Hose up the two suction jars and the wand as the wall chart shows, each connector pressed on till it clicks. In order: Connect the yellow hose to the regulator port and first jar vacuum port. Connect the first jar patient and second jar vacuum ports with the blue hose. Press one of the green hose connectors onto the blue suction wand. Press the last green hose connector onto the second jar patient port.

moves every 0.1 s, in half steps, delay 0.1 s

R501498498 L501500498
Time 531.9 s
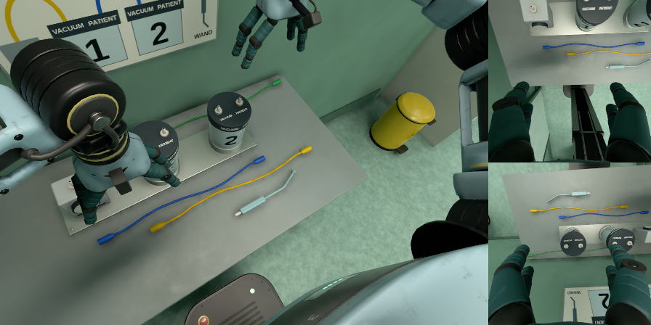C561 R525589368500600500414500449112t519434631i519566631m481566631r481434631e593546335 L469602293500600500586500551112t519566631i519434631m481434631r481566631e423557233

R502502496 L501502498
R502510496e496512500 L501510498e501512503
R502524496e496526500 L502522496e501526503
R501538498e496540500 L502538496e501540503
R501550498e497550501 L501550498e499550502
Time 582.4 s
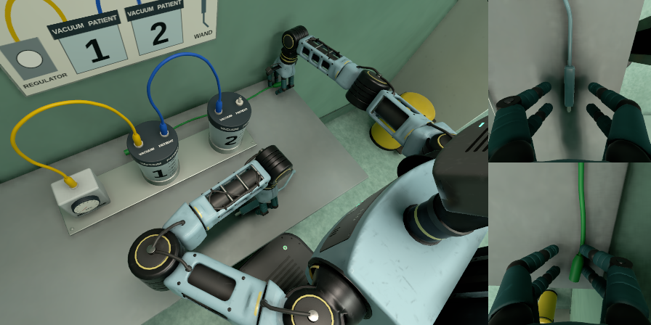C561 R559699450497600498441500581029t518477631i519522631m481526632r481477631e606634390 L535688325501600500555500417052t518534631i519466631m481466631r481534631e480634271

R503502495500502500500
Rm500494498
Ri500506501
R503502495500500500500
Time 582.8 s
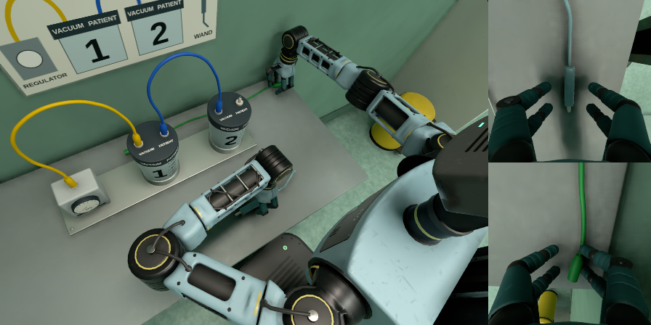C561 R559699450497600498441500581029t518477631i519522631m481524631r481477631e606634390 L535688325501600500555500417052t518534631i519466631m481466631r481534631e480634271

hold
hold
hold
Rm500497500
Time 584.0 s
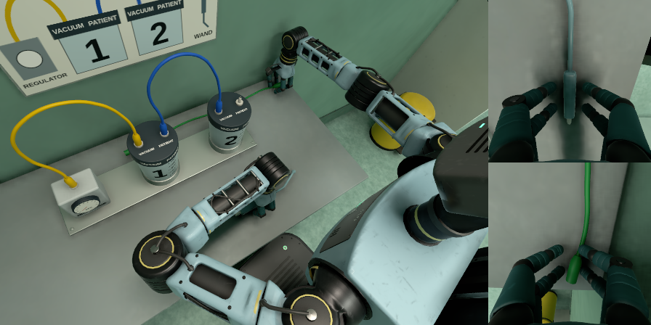C561 R559700450496600498441499581019t518485631i519520630m481524631r481486631e606634390 L535697325500600500555500417034t518524631i519475631m481474631r481526631e482639271

Rt500504500i500502501r500505500 L501518498t500495500i500504500m500505500r500495500
Rt500504500r500505500 Lt500495500i500504500m500505500r500495500
Rt500504500i500503501r500505500 Lt500495500i500504500m500505500r500495500
Rt500504500r500505500 Lt500495500i500504500m500505500r500495500
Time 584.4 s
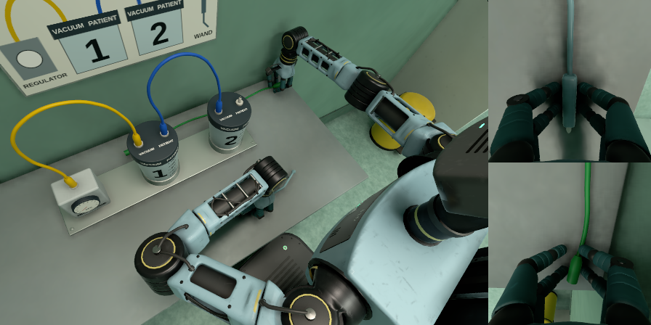C561 R559700450496600498441499581015t518489631i519521630m481524631r481491631e605634390 L535700325500600501555500417024t518519631i519479631m481479631r481521631e482640271

Rt500504500r500500499 Lt500495500i500504500m500505500r500495500
Rt500504500m500500501r500499499 Lt501500500i500504500m500505500r500495500
Rt500504500i500503502m500500501r500499500 Lt500499499i500501499m500502499r500499499
Rt500505500m500499500 Lt500481491i500527487m500528486r500473486
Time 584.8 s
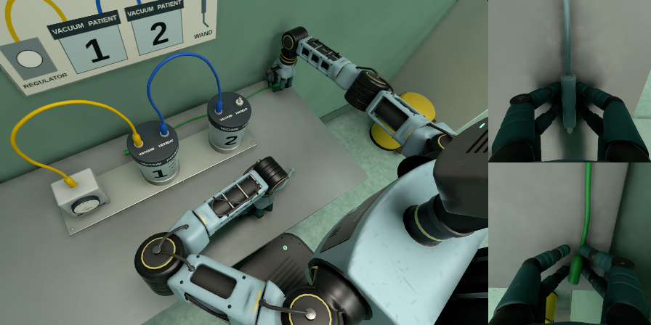C561 R559700450496600498441500581011t518494631i519521629m481525631r481492631e605634389 L535700325500600501555500417018t518515632i519482631m481483632r481516631e482640271

Rt500505500m500500499 Lt500466478i500546465m500546463r500454464
Rt500510494i500485496m500480493r500517491 Lt500459466i500552444m500552442r500448443
Rt500523483i500463480m500457477r500538472 Lt500461468r500449445
Rt500532470i500449458m500445455r500548447 Lt500462469r500450445
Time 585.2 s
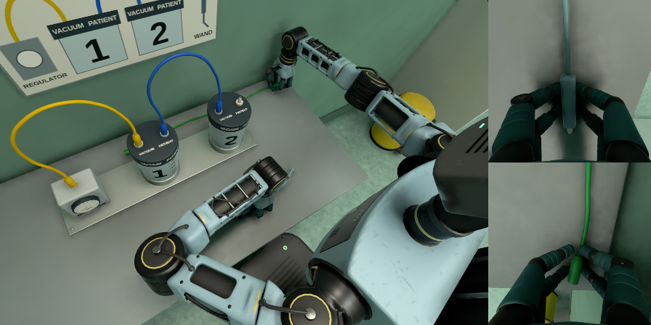C561 R559700450496600498441500581000t518504628i519517629m481522630r481494630e605634389 L535700325500600501555500417012t519512629i519484630m481485631r481513630e482640271

Rt500530470i500451452m500446447r500548439 Lt500462470
Ri500452453m500457455r500539449
Rr500537451
Rt500528472m500456453r500537453
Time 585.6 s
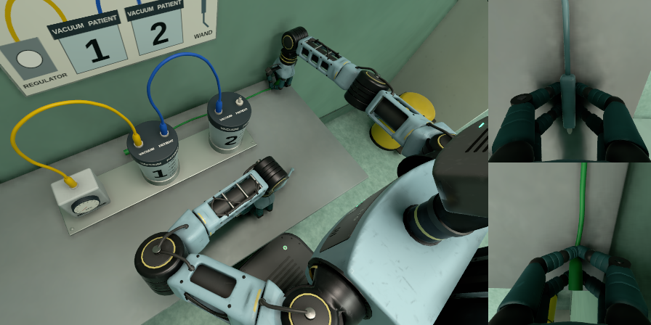C561 R559700450496600498441500581000t518506625i519515628m481510628r481506624e605634389 L535700325500600501555500417012t519512629i519484630m481485631r481513630e482640271

L502500501
hold
hold
Rm500455452
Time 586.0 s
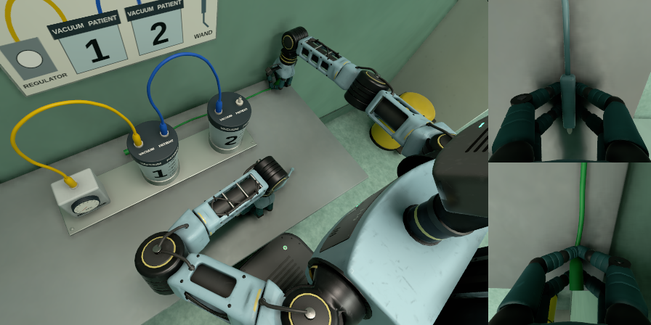C561 R559700450496600498441500581000t518506625i519515628m481511628r481506624e605634389 L535700325500600501555500417012t519512629i519484630m481485631r481513630e482640271

hold
hold
Rm500454451
hold
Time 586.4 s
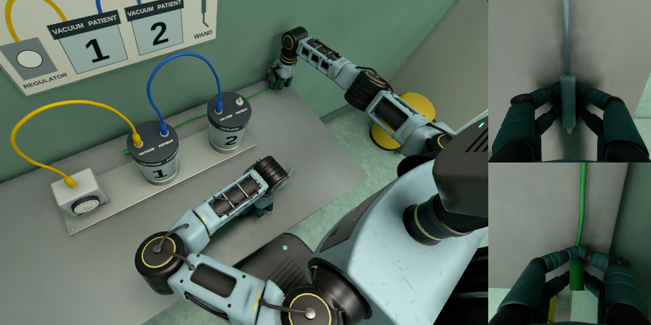C561 R559700450496600498441500581000t518506625i519515628m481512629r481506624e605634389 L535700325500600501555500417012t519512629i519484630m481485631r481513630e482640271

Rm500454450
hold
hold
R502498496500500500500
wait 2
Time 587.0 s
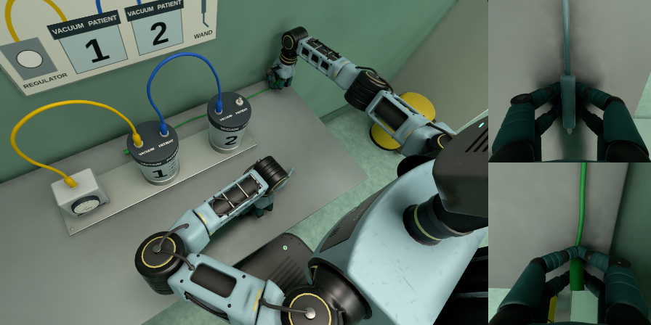C561 R559700450496600498441500581000t518506625i519515628m481513629r481506624e605634389 L535700325500600501555500417012t519512629i519484630m481485631r481513630e482640271

hold
R502498496500500500500
Lt500462471
hold
hold
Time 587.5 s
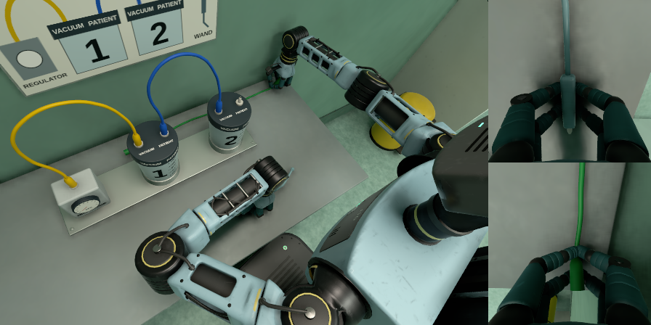C561 R558700450495600497441499581000t518506625i519515628m481513629r481506624e605634390 L535700325500600501555500417012t519512629i519484630m481485631r481513630e482640271

hold
Rt500525476i500454458m500455455r500534459
Rt500505494i500470483m500471480r500515486
Rt500475505i500503501m500504499r500480505
Rt500464506i500520504m500521502r500461507
Rt500466505i500526504m500523502r500463507
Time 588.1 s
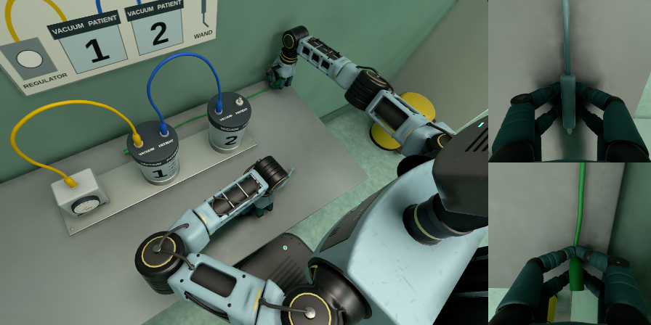C561 R558700450495600497442499581000t518500626i519512627m481513629r481502624e605633390 L535700325500600500555500417012t519512629i519484630m481485631r481513630e482640271

Ri500527504m500521502r500471503
Ri500511501m500509500r500487500
Ri500501500m500502500r500495500
Rr500501500
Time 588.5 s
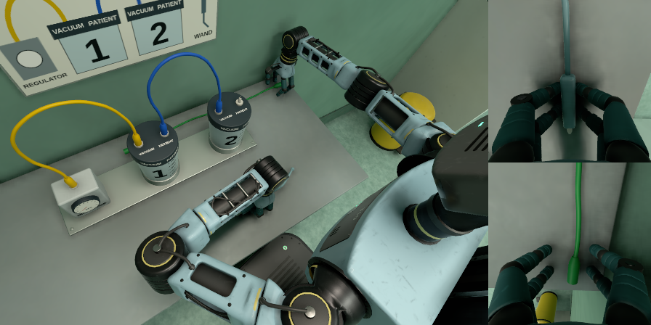C561 R559700450496600497441500581055t518467631i519537631m481535631r481465631e605634390 L535700326500600500555500417012t519512629i519484630m481485631r481513630e482640271

Ri500497500r500501500 Lt500463472i500552443m500551441
Rr500501500
hold
R503494495
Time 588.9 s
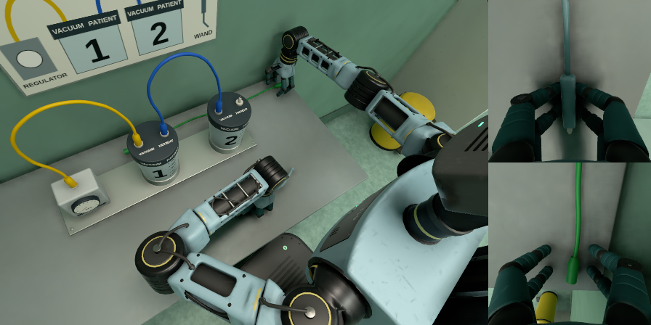C561 R559700450496600497441500581053t518466631i519535631m481534631r481465631e605634390 L535700326500600500555500417012t519512629i519484630m481485631r481513630e482640271

R504488493501500498500
R504480493502498496500
R505466494
R503458495
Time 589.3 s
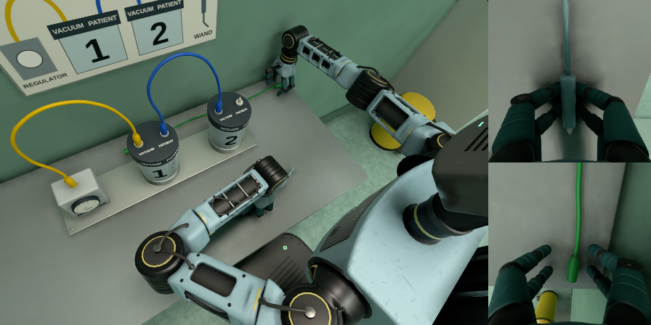C561 R559698450497600498441500581052t518466631i519534631m481534631r481465631e607633390 L535700326500600500555500417012t519512629i519484630m481485631r481513630e482640271

R503454495
R502458496
R502468496
R502478496
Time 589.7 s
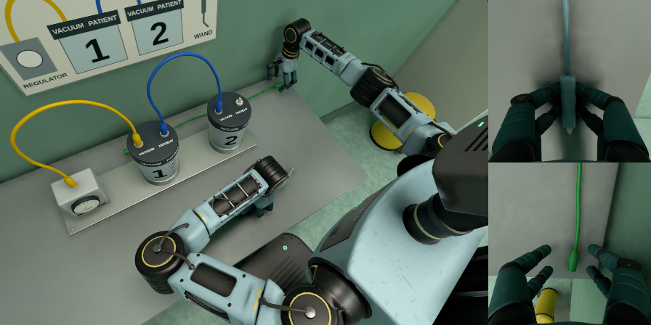C561 R559691450497600498441500580052t518466631i519534631m481534631r481465631e609631392 L535700326500600500555500417012t519512629i519484630m481485631r481513630e482640271

hold
hold
hold
hold
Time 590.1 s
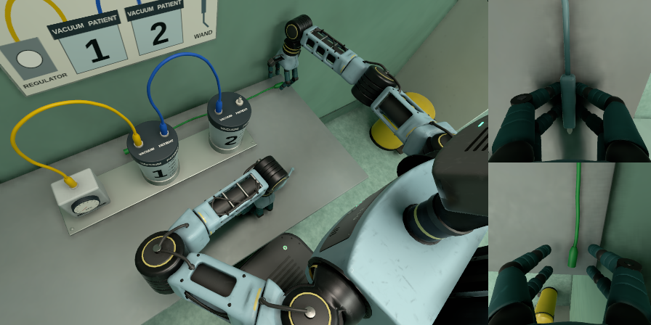C561 R559690450497600498441500580052t518466631i519534631m481534631r481465631e610631392 L535700326500600500555500417012t519512629i519484630m481485631r481513630e482640271

R501508498500506500500t500505500i500495500m500495500r500505500
R499520497500512500500 Lt499463473
R498532499501518498500t500505500i500495500m500495500r500505500
R498536499501518498500t500505500i500494500m500495500r500505500
R498534499501514498500t500505500i500494500m500495500r500505500
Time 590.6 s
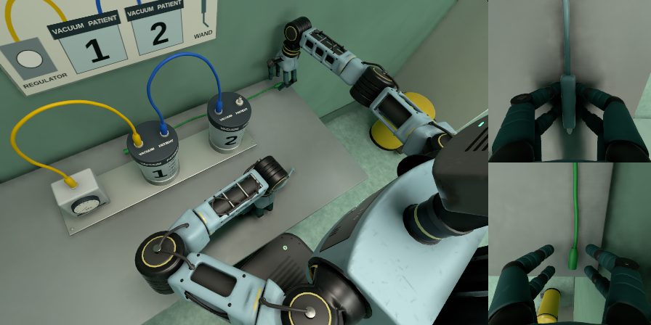C561 R559692450497600498445500583043t518471631i519530631m481530631r481470631e608632391 L535700326500600500555500417012t518512629i519484630m481485631r481513630e482640271

R499530497501510498500t500505500i500494500m500495500r500505500
R501524498t500505500i500494500m500495500r500505500
R502516496t500505500i500494500m500495500r500505500
R502508496t500505500i500494500m500495500r500505500
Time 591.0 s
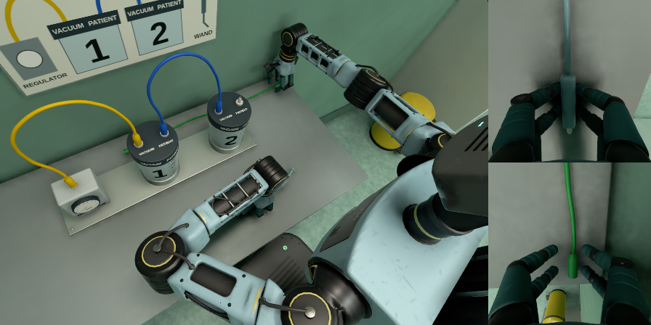C561 R558698451498600498451501587029t518477631i519523631m481524631r481476631e603633389 L535700326500600500555500417012t518512629i519484630m481485631r481513630e482640271

Rt500505500i500494500m500495500r500505500
Rt500505500i500494500m500495500r500505500
Rt500505500i500494500m500495500r500505500
Rt500505500i500494500m500495500r500505500
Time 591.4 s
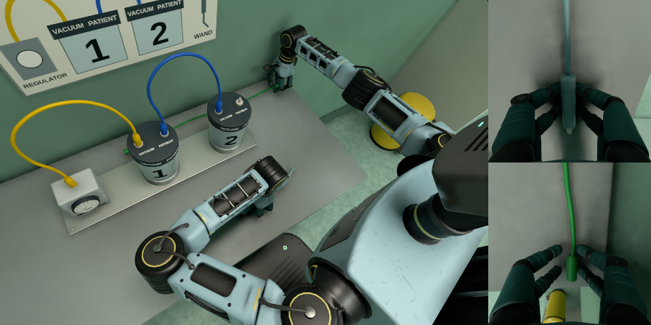C561 R558699451498600498451501587018t518483631i519517631m481519631r481481631e603633389 L535700326500600500555500417012t518512629i519484630m481485631r481513630e482640271

Rt500505500i500494500m500495500r500505500
R503498495t500505500i500494500m500495500r500505500
Rt500506500i500494500m500499500r500501500
Rt500506499i500493499
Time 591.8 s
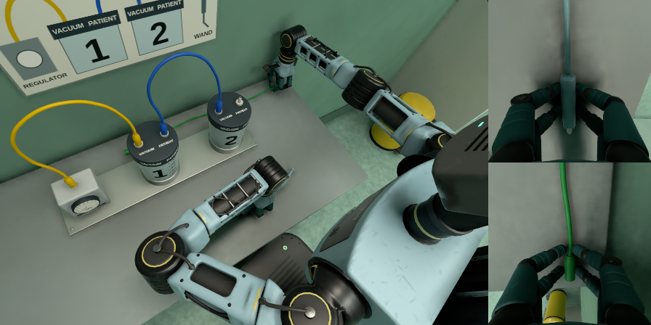C561 R558699451498600498451501587005t518489631i519511632m481515632r481485632e603633389 L535700326500600500555500417012t518512629i519484630m481485631r481513630e482640271

Rt500506500i500493499r500500499
Rt500506499i500492498
Rt500507499i500497498
Rt500511494i500482491m500484493r500516494 Lt500463474i500551442m500551440
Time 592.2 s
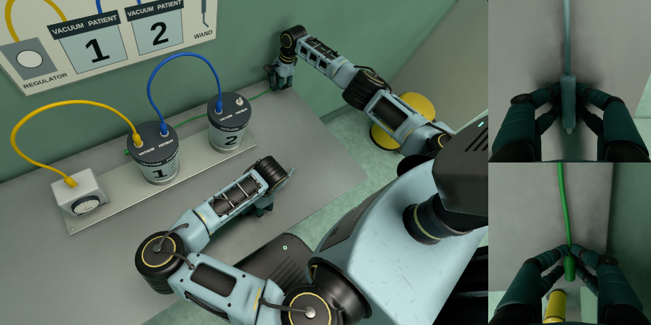C561 R558699451498600498451501587000t518493632i519509633m481515632r481484631e603633389 L535700326500600500555500417012t518512629i519484630m481485631r481513630e482640271

Rt500527481i500458468m500460473r500540474
Rt500538466i500447441m500449449r500551450
Rt500540461i500448431m500448440r500551441
Rt500540463i500448434m500451444r500549445
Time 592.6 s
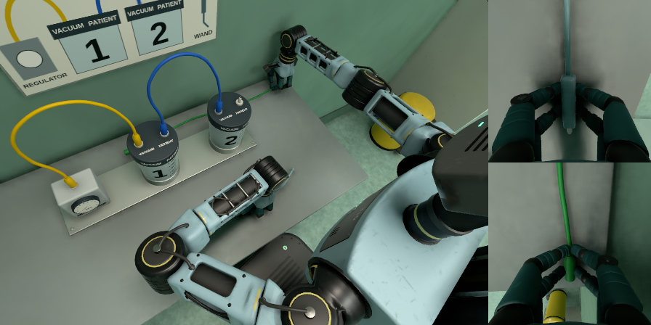C561 R559699451498600498451501587000t518494631i519508632m481511630r481488630e603633389 L535700325500600500555500417012t518513630i519484630m481485631r481514630e482640271

Rm500453447r500546448
Rt500540462i500448432m500453445r500546446
hold
Ri500449433
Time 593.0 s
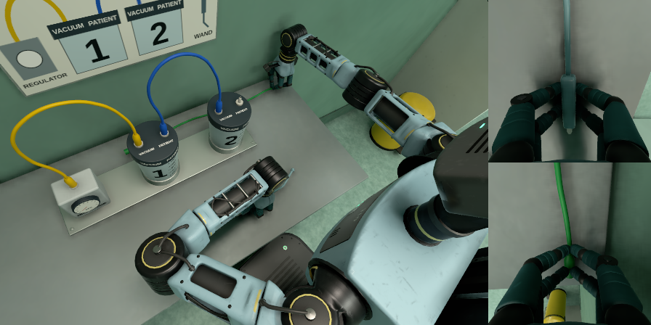C561 R558698450499600499451500587000t518495631i519508632m481508629r481492629e603632389 L535700325500600501555500417012t518513630i519484630m481485631r481514630e482640271

hold
Rt501535467i500450434
R501500498500500500500t501534469
hold
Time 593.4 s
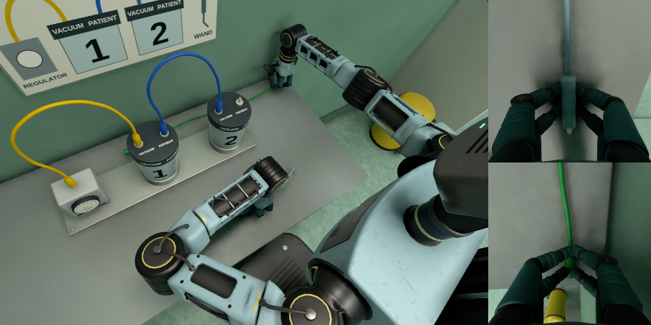C561 R558698450499600499451500587000t518500627i519507632m481508629r481492629e603632389 L535700325500600501555500417012t518513630i519484630m481485631r481514630e482640271

hold
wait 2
R502498496500500500500
hold
hold
